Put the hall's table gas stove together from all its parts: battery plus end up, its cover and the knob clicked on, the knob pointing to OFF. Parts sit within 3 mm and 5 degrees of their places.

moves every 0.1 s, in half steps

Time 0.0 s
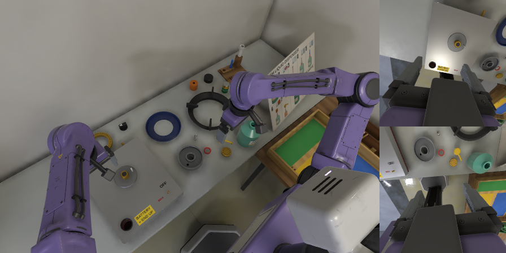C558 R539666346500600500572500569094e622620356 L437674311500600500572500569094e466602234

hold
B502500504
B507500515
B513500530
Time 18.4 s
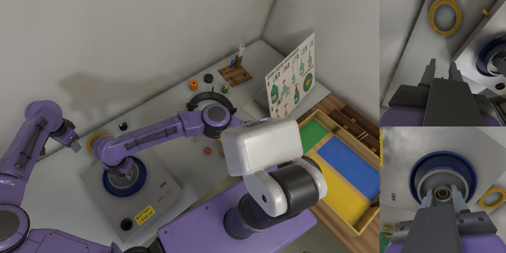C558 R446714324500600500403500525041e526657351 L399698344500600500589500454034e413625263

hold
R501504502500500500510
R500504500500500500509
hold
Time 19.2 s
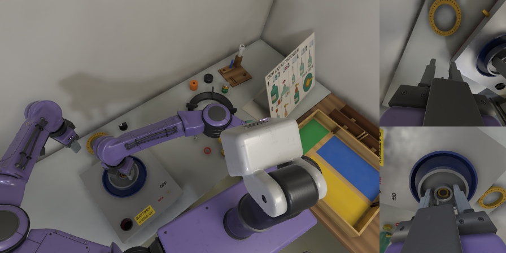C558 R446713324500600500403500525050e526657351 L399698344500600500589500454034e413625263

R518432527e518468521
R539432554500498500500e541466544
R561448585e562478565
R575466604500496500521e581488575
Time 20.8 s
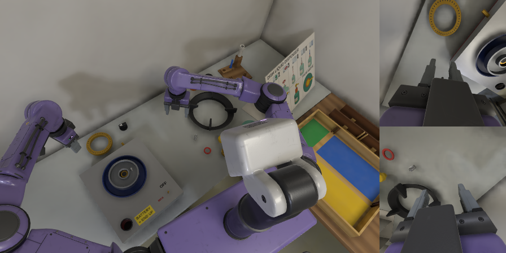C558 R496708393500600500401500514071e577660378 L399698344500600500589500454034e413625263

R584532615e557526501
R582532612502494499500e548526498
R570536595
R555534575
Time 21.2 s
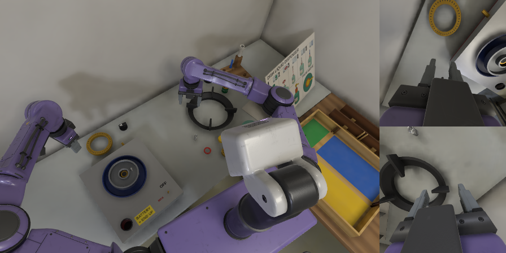C558 R509714411500600500401500511071e585665378 L400698344500600500589500454034e413625263

R532524546
hold
hold
hold
hold
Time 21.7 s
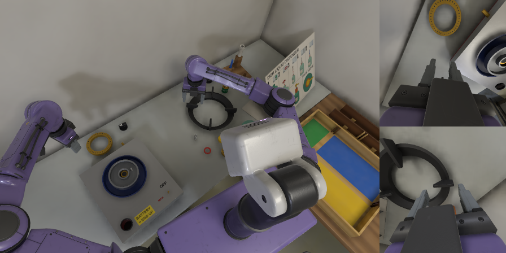C558 R512716415500600500401500511071e587666378 L399698344500600500589500454034e413625263

R499512498500498500500
R497526497
R499544496
R499552496
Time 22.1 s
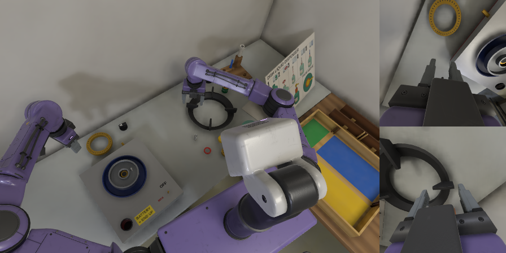C558 R511720415500600500401500510071e586667378 L399698344500600500589500454034e413625263

R500548497
R500538500e497522497
R500524500
R500512500500500500460
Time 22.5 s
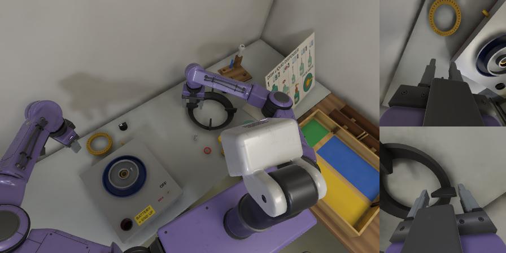C558 R511727415500600500401500510071e586671377 L399699344500600500589500453034e413625263

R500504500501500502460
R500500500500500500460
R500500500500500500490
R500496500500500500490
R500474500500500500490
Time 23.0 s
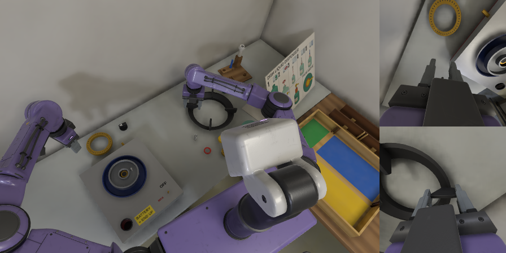C558 R511727415500600500401500510057e586671377 L399698344500600500589500454034e413625263

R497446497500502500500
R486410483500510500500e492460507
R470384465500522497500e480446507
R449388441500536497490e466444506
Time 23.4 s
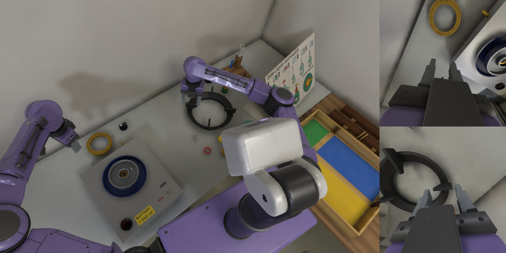C558 R508713412499600500402499518058e586666378 L400698344500600500589500454034e413625263

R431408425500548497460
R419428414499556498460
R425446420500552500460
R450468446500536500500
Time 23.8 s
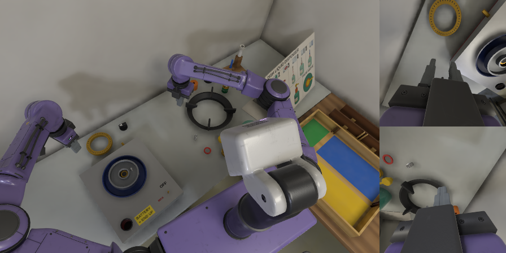C558 R495701398500600501411500546000e578656378 L399699344500600500589500454034e413625263

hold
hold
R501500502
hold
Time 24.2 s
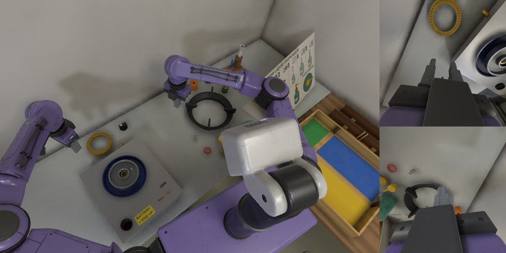C558 R494700396500600500414500550000e575653378 L400698344500600500589500453034e413625263

hold
R501500502
R511508512500492500500
R524518527500482500500
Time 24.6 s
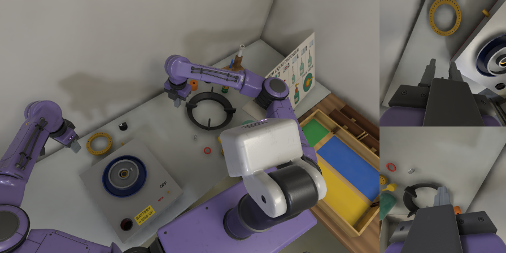C558 R495700397500600500412500548000e576654378 L399698344500600500589500454034e413625263

R542532545500470500500
R555542560500462500540
R562552568500456500540e543546500
R563556569500456500540e538550498
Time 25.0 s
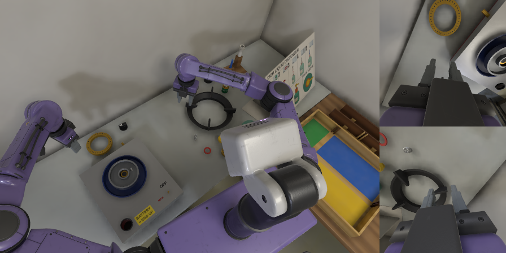C558 R504708407500600500404500528049e582659378 L399698344500600500589500454034e413625263

R554558559500462500532
R542554545500470500500
R522538526
hold
